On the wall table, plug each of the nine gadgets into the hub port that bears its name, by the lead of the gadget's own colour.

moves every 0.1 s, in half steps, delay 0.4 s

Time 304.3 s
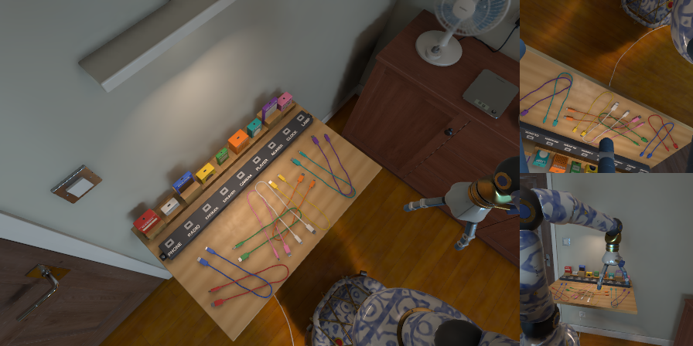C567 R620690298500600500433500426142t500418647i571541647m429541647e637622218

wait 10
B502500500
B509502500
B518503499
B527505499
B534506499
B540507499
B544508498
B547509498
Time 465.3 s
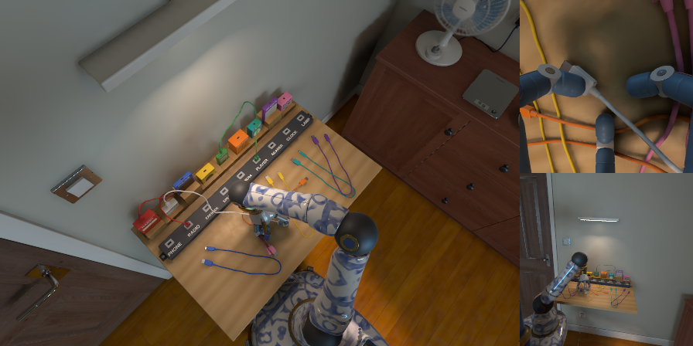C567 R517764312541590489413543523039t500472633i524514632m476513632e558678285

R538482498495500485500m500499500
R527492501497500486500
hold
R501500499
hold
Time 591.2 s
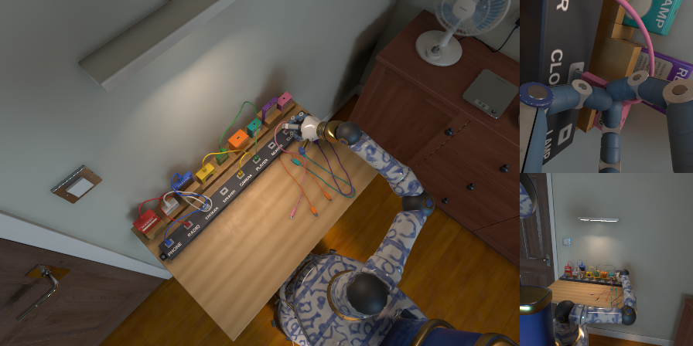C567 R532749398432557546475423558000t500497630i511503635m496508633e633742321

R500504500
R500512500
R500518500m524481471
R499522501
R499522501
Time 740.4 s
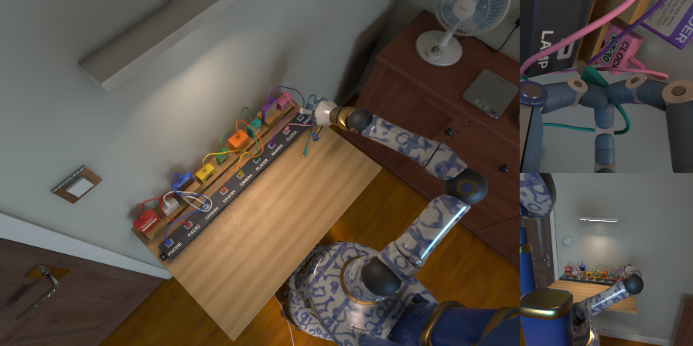C567 R547741412447561559462421548000t500493631i508503633m492503634e638693319

hold
hold
hold
hold
hold
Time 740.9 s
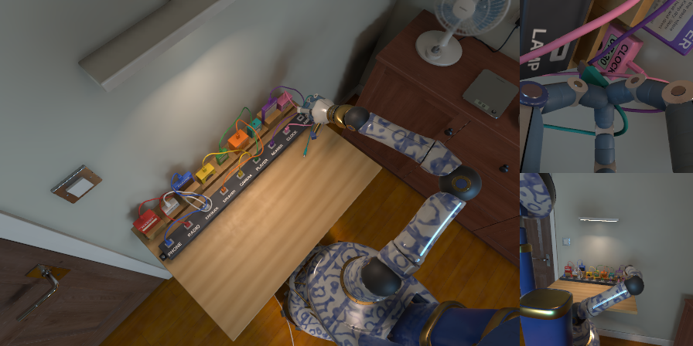C567 R547742413447561559461421547000t500493631i508503633m492503634e638694320

R500500500
hold
hold
hold
hold
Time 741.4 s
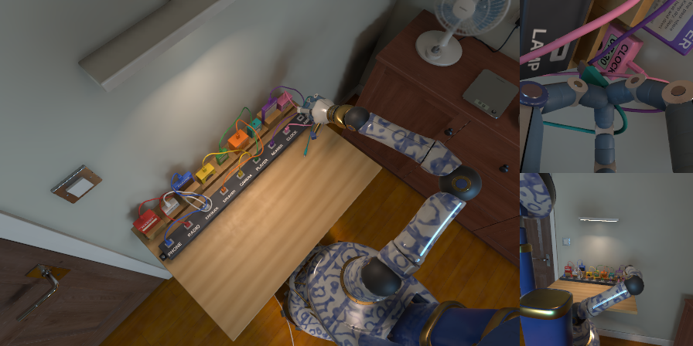C567 R547742413447561559461421547000t500493631i508503633m492503634e638693320

hold
hold
hold
hold
hold
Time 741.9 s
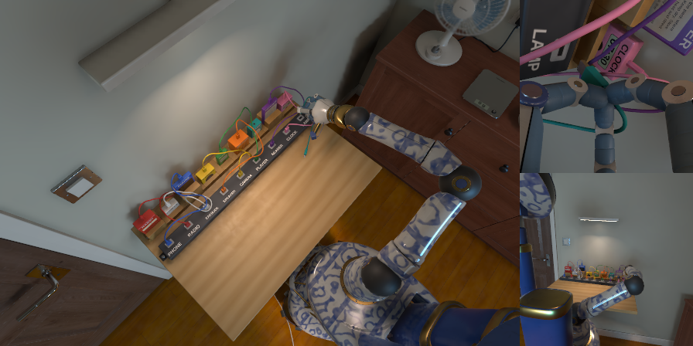C567 R547742413447561559461421547000t500493631i508503633m492503634e638694320

hold
hold
hold
hold
hold
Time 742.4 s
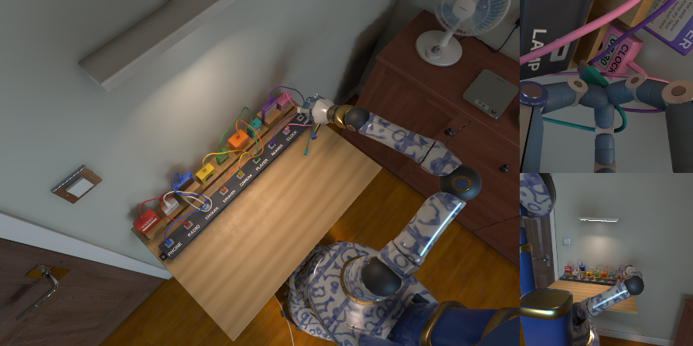C567 R547742413447561559461421547000t500493631i508503633m492503634e638694320

hold
hold
hold
R505504489496504490500
R510508481494508483500e480470486
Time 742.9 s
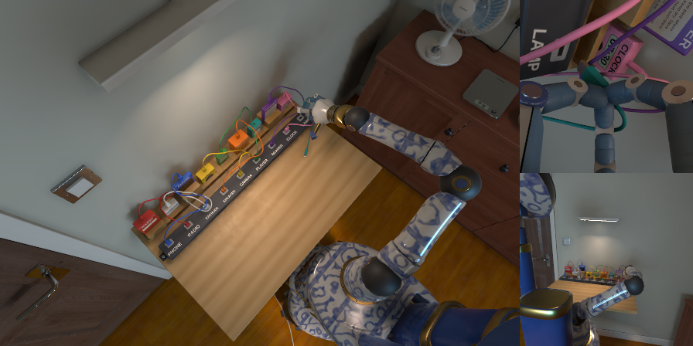C567 R547742413447561559461421547000t500493631i508503633m492503634e638694320

R505514483497506486500e484478490
R501520493
R496518502499500499500
R494510506
R496504504
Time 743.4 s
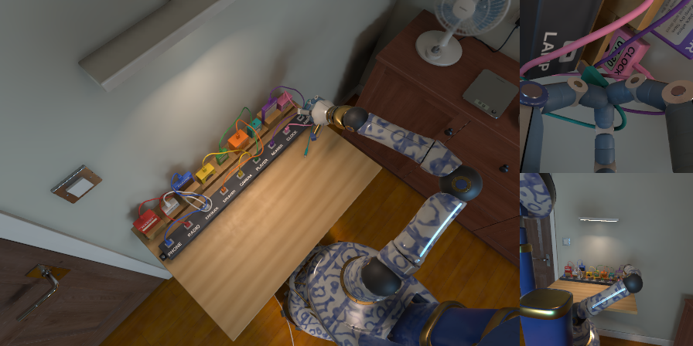C567 R548743410453566559457425550000t500493631i508503633m492503634e635690318

hold
hold
hold
hold
hold
